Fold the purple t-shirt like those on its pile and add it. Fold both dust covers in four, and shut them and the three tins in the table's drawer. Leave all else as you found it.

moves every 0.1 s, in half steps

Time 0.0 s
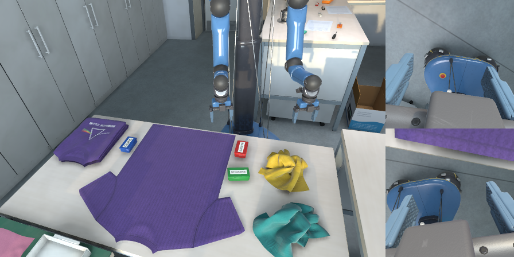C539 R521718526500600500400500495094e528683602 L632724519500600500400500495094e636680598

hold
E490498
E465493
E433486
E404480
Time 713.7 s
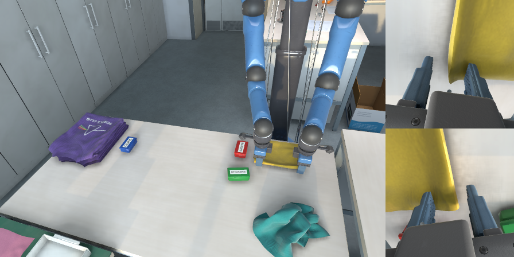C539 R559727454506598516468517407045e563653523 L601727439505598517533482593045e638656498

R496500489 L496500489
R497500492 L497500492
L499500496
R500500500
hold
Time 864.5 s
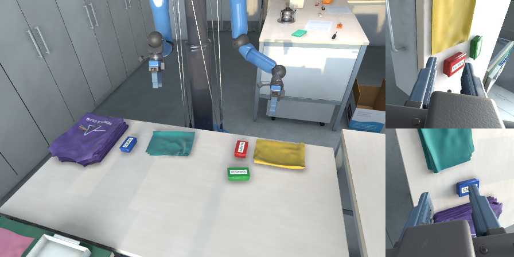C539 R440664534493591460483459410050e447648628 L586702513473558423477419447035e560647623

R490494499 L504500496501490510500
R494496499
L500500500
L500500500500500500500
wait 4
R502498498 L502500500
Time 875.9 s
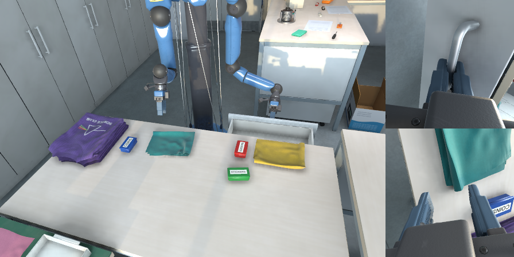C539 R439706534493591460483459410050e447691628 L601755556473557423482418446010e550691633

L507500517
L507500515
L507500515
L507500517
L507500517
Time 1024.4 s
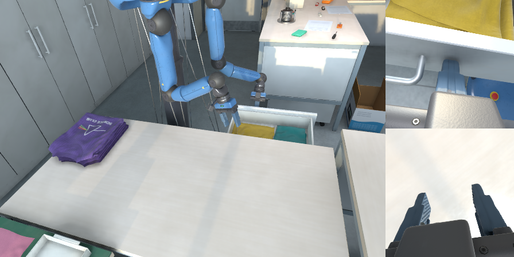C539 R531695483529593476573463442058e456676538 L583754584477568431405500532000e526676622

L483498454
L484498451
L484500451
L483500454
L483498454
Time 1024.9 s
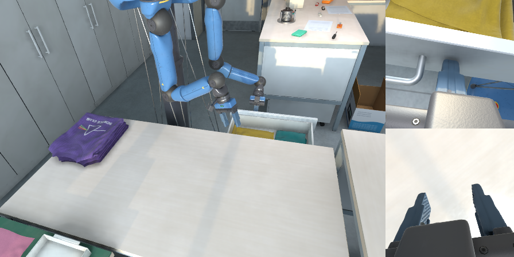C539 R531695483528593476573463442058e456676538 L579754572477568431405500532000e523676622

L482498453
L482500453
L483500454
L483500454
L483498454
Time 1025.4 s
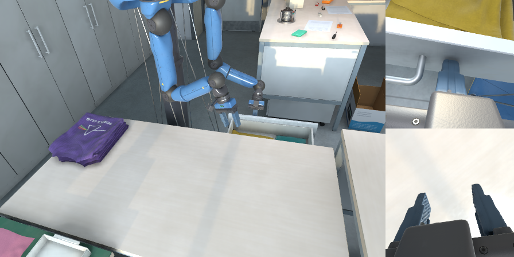C539 R531695483529593476573463442058e456676538 L575754561477568431405500532000e521676622

L482498453
L482498453
L483500454
L483500454
L483498454
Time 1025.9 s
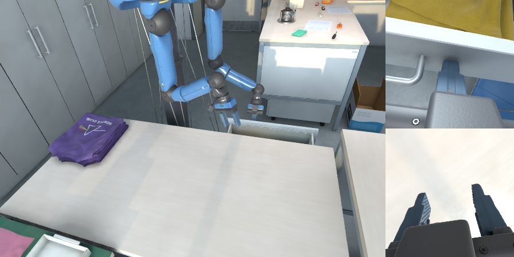C539 R531695483528593476573463442058e456676538 L572754550477568431405501532000e522676622

L482498453
L482500453
L482500453
L483500454
L483498454
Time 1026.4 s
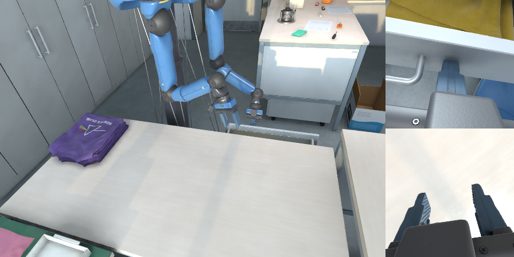C539 R531695483528593476573463442058e456676538 L567754537477568430405500532000e524676621

L483498454
L482500453
L482500453
L485498456
L486498460
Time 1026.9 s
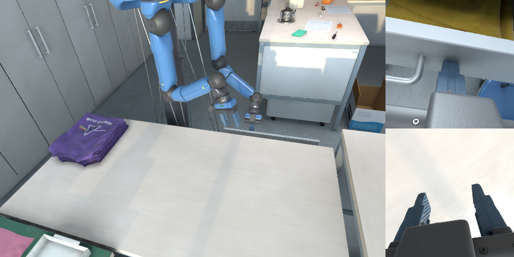C539 R531695483528593476573463442058e456676538 L563754526477568431405500532000e528676618

L488498466
L489498470
L490498472
L491498476
hold
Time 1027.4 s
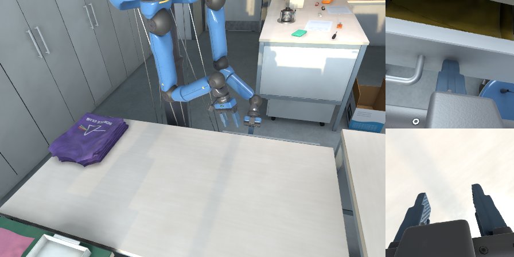C539 R531695483528593476573463442058e456676538 L561754520477568431405500532000e530676615

hold
hold
L496500493
L496500488
L494500487
L495500484
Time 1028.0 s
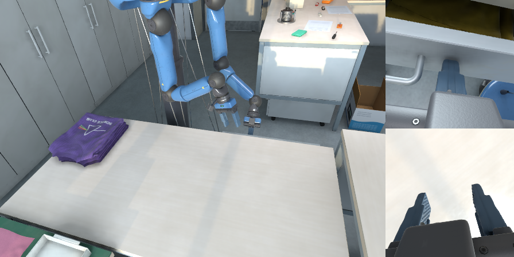C539 R531695483529593476573463442058e456676538 L561754518477568430405500532000e530675614

L495500484
L495500484
L495500484
L495500484
L493500485
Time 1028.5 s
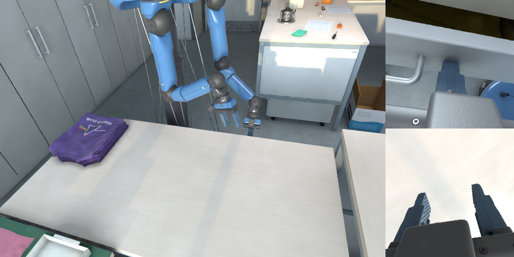C539 R531695483528593476573463442058e456676538 L560754516477568430405500532000e531675612

L493500485
L493500485
L493500485
L493500485
L495500484
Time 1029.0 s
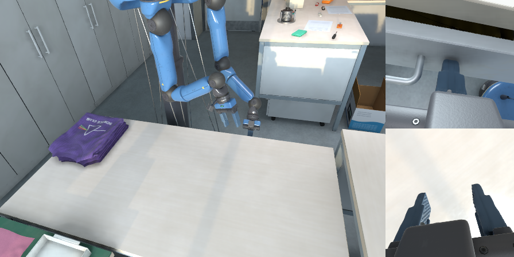C539 R531695483528593476573463442058e456676538 L559754512477568430405500532000e532675610

L495498484
L495498484
L493498482
L495498484
L493498485
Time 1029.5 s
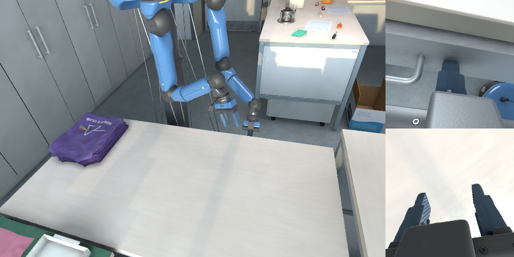C539 R531695483528593476573463442058e456676538 L558754509477568430405500532000e533675608

L493498485
L495500484
L495500484
L495500484
L494498487
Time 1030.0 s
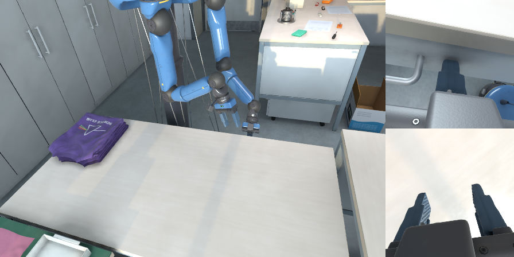C539 R531695483529593476573463442058e456676538 L557754506477568430405500532000e533674606

L495498484
L494498479
L499500498500500500500
hold
hold
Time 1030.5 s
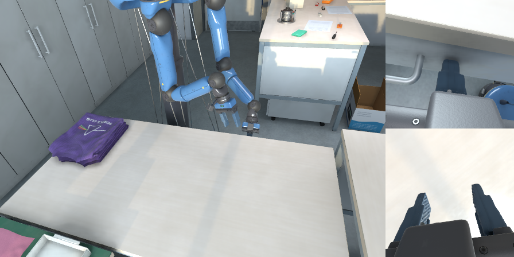C539 R531695483528593476573463442058e456676538 L557754507477568431405500532000e533674606

hold
hold
hold
L503496513500502500500
L507494531500502500510
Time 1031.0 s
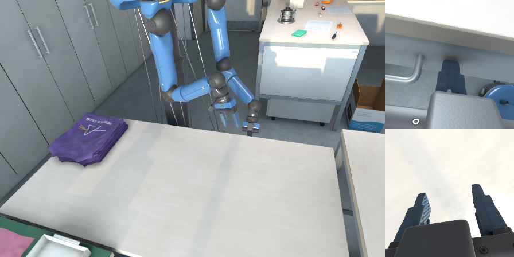C539 R531695483528593476573463442058e456676538 L557753508476568431405500532000e533674607

L511494545500500500507
L515488553500500500508
L519484554
L522480552500500500519
L523476551507496499500
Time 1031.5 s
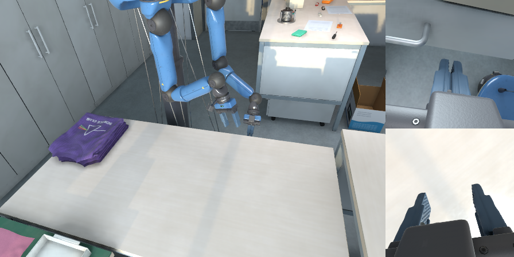C539 R531695483529593476573463442058e456676538 L561750522476568431405500532011e528676617

L526472548513494497530
L528464544515492496500
L530456543516492495520
L530452540517492496500
L531448534515492496516
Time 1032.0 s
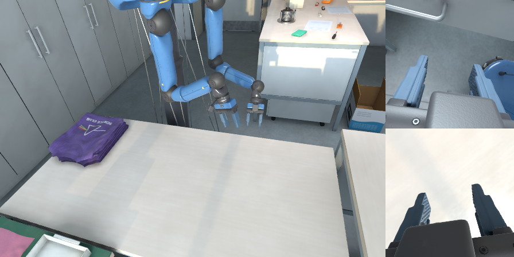C539 R531695483529593476573463442058e456676538 L569739534484578440403500525058e522676623

L528448528513492497500
L526448523512494498509
L524452517509496498500
L520462512509496498500
L511478507
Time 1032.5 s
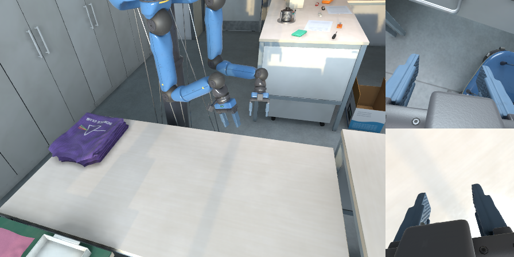C539 R531695483529593476573463442058e456676538 L576726540489584447402500520080e522676623

hold
hold
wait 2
E499499
E486498
E462495
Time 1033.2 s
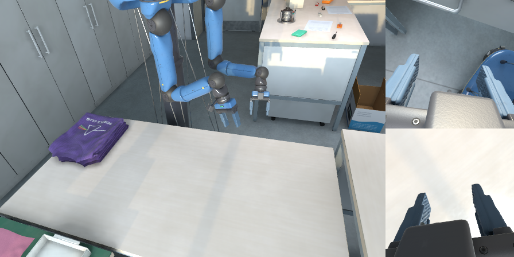C539 R531695483529593476573463442058e456676538 L577725541489585448402499519080e522676623

E431492
E401488
E376485
E357483
E347482
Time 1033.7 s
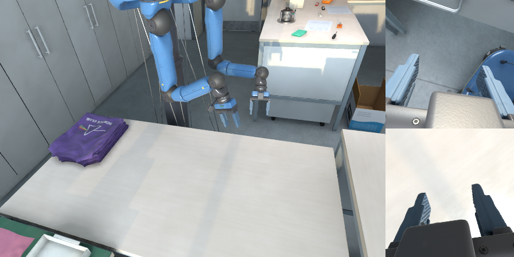C539 R531695483529593476573463442058e456676538 L577725541489585448402499519080e522676623

E346482
E354483
E371485
E396488
E427491
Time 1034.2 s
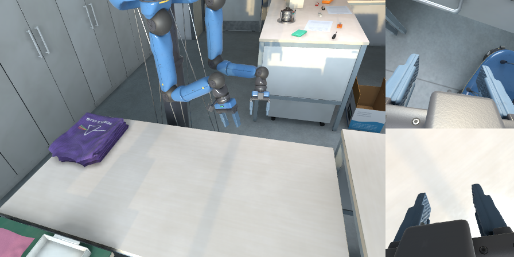C539 R531695483529593476573463442058e456676538 L577725541489585448402499519080e522676623

hold
hold
hold
hold
hold
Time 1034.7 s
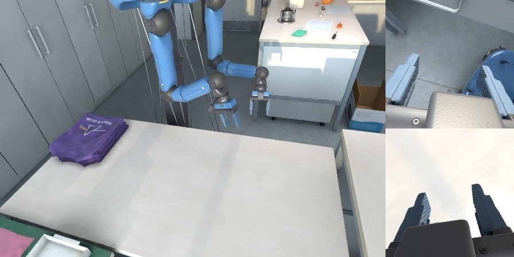C539 R531695483529593476573463442058e456676538 L577725541489585448402499519080e522676623

hold
hold
hold
hold
hold
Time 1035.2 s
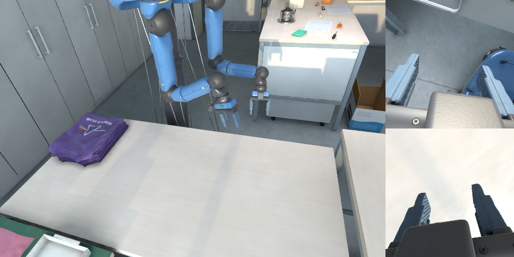C539 R531695483529593476573463442058e456676538 L577725541489585448402499519080e522676623

done
